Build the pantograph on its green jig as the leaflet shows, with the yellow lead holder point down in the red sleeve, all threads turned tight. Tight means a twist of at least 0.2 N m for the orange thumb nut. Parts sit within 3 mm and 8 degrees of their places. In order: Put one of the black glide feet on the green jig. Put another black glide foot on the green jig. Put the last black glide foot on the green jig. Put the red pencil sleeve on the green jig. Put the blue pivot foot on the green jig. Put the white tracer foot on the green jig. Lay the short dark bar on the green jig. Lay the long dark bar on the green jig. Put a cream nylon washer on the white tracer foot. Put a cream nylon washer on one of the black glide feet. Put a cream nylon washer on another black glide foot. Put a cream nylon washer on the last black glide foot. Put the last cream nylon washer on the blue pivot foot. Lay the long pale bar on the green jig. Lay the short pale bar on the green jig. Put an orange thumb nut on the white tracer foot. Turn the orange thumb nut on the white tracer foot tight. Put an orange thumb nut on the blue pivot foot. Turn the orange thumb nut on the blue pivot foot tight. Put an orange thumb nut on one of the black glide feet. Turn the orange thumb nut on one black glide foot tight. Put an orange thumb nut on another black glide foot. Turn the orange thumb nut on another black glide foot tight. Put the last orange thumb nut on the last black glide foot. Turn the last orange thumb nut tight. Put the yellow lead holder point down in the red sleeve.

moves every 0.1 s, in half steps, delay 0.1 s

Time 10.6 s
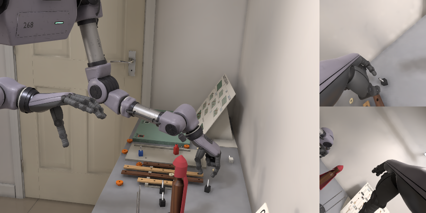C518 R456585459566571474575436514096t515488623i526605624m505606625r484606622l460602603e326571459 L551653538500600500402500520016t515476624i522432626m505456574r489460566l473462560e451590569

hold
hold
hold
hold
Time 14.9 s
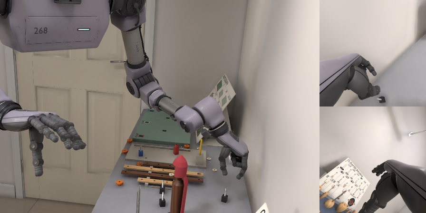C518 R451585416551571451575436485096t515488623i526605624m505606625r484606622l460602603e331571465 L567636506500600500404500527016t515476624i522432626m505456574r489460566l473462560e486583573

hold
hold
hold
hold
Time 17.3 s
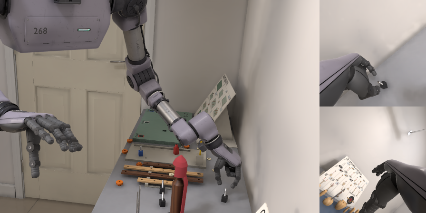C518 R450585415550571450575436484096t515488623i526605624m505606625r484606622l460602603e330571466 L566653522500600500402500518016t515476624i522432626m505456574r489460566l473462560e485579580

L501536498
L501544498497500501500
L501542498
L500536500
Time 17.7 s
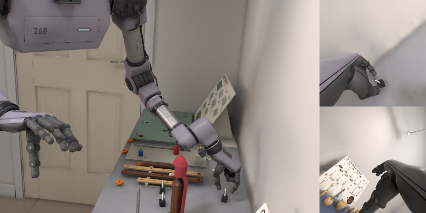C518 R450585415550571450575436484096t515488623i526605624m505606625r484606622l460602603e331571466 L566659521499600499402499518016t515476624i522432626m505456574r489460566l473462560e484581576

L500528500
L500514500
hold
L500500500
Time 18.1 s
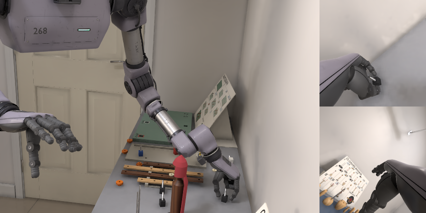C518 R450585415550571450575436484096t515488623i526605624m505606625r484606622l460602603e331571466 L566665521499600499402499518016t515476624i522432626m505456574r489460566l473462560e484583573

hold
Lt500498500i500502500
Lt500494500i499506500
Lt500491500
Lt500495500i499506500
Lt500496500i499506500
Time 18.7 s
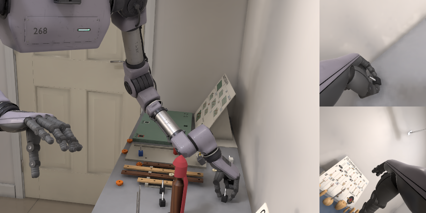C518 R450585415550571450575436484096t515488623i526605624m505606625r484606622l460602603e330571466 L566665521499600499402499518009t515471624i522437626m505456574r489460566l473462560e484583573

Li500504499
Lt501489497i499511496m500500498r500500498l500500498
Lt502481493i498517492m500500497r500500497
Lt503478492i499519492m500500497l500500497
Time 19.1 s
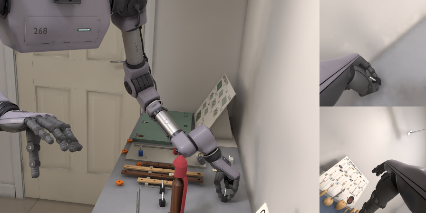C518 R450585415550571450575436484096t515488623i526605624m505606625r484606622l460602603e330571466 L566665521499600499402499518006t514469625i522440626m505456574r489460566l473462560e484583573

Lt504478492i499520491m500500497r500500497
Lm500500497r500500497l500500498
Lm500500497l500500498
Lm500500497r500500497l500500498
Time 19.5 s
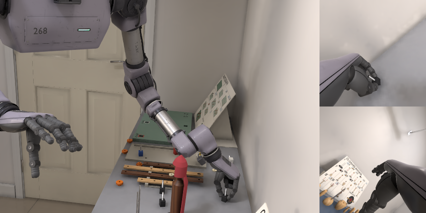C518 R450585415550571450575436484096t515488623i526605624m505606625r484606622l460602603e330571466 L566665521499600499402499518003t513466624i522441625m505456570r489460562l473462557e484583573

L500496500
L500474500m500500497r500499497l500499498
L500448500
L503422497500502500500t506479492m500500497r500499498l500499498
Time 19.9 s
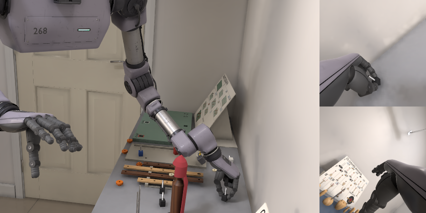C518 R450585415550571450575436484096t515488623i526605624m505606625r484606622l460602603e330571466 L566663521499600499402500518003t513466624i522441625m505456567r489460559l473462554e484582574

L506406491500504500500
L510408485500506500500i498521491m500499498r500499498l500499498
L513424479500508500500
L514444476500508500500
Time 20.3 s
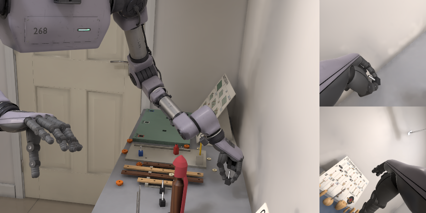C518 R450585415550571450575436484096t515488623i526605624m505606625r484606622l460602603e330571466 L567645520500600499402500521003t513466624i522441625m505456564r488459557l473461552e488576583

L514466477500508500500
L510482487
hold
L500500500
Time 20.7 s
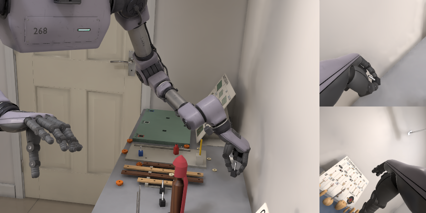C518 R450585415550571450575436484096t515488623i526605624m505606625r484606622l460602603e330571466 L569637516500600499403500526003t513466624i522440625m505455563r488458556l472460551e493573585

hold
hold
Lt507480493r500499500l500499499
B499502503
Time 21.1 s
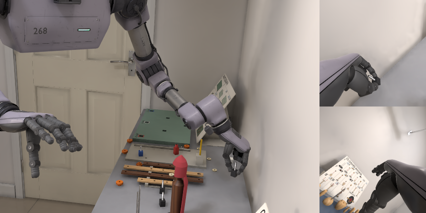C518 R450585415550571450575436484096t515488623i526605624m505606625r484606622l460602603e330571466 L569637516500600499403500526003t513466624i522440625m505455563r488458556l472460551e493573585

B496506511
B492513522
B488520534
B485526544
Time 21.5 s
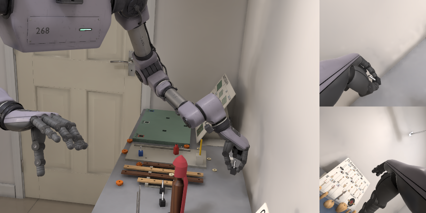C518 R454585418552571452575436486096t515488623i526605624m505606625r484606622l460602603e333571466 L570637522500600499403500523004t515467624i522440625m505455563r488457556l472460550e492573589

B481532553
B478537562
B475540569
B473543576
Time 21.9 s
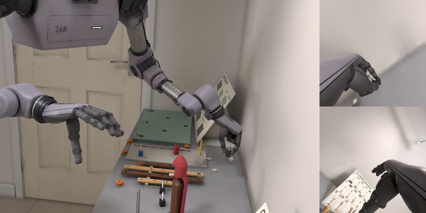C518 R472585438558571460577436498096t515488623i526605624m505606625r484606622l460602603e345571467 L571637559500600499400500508004t515467624i522440625m505455563r488457556l472460550e484573613

B472545577
B470547581
B471546579
B471545579
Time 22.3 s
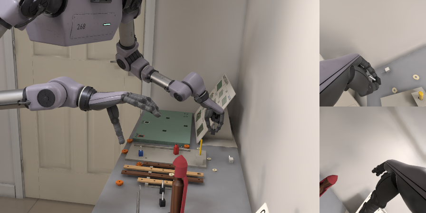C518 R493585473566571474575436515096t515488623i526605624m505606625r484606622l460602603e362571472 L562637612500600499401500485004t515467624i522440625m505455563r488457556l472460550e465573645

B472544576
B474541570
B478536562
B481531554
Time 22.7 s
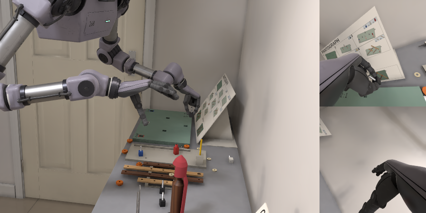C518 R504585510570571490570436531096t515488623i526605624m505606625r484606622l460602603e378571480 L541637662501600499407500463004t515467624i522440625m505455563r488457556l472460550e439573672

B484527546
B488520535
Lt503479492 B492513523
B497507512
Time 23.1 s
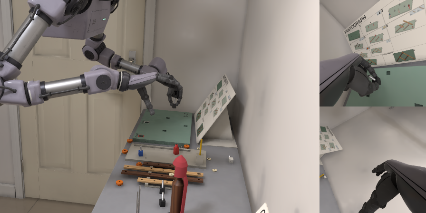C518 R507585534571571499565436541096t515488623i526605624m505606625r484606622l460602603e386571487 L523637689501600499413500451004t515467624i522440625m505455563r488457556l472460550e420573685

L502500496
hold
hold
Lt506479493
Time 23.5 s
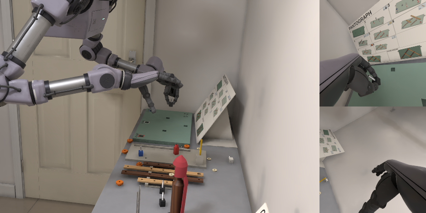C518 R508585537571571501564436542096t515488623i526605624m505606625r484606622l460602603e388571487 L520637692501600499414500449004t513466624i522440625m505455563r488457556l472460550e418573687

hold
hold
hold
L527496492500510500500
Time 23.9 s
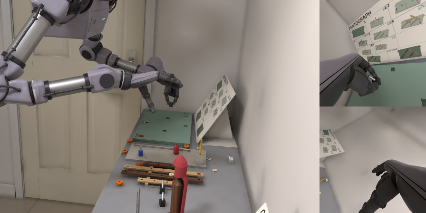C518 R508585537571571501564436542096t515488623i526605624m505606625r484606622l460602603e388571487 L520637692501600499414500449004t514466624i522440625m505455563r488457556l472460550e418573687

L557496482500520500500
L581516477501526498500
L584542478499528497500
L568564482499522497500
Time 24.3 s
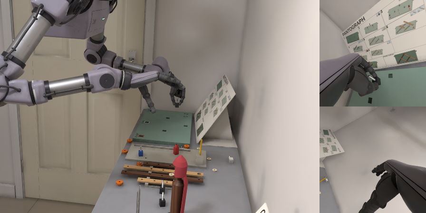C518 R508585537571571501564436542096t515488623i526605624m505606625r484606622l460602603e388571487 L530638690501600499409501460004t514466624i522440625m505455563r488457556l472460550e426578682

L545570490501514498500
L520566493
L505550498
L497530501500500500500
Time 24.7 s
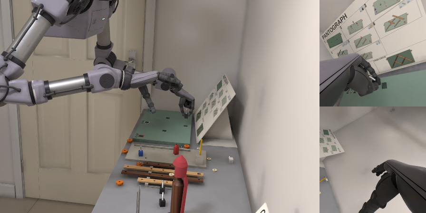C518 R508585537571571501564436542096t515488623i526605624m505606625r484606622l460602603e388571488 L541651687502600499404501471004t514466624i522440625m505455563r488457556l472460550e437585672

L499512502
hold
L500500500
hold
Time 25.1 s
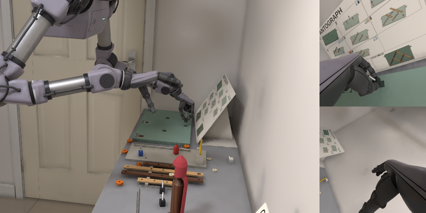C518 R508585537571571501564436542096t515488623i526605624m505606625r484606622l460602603e388571487 L541655687502600499404501471004t514466624i522440625m505455563r488457556l472460550e439586670

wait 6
L501500498
hold
hold
hold
L505510504491504511500
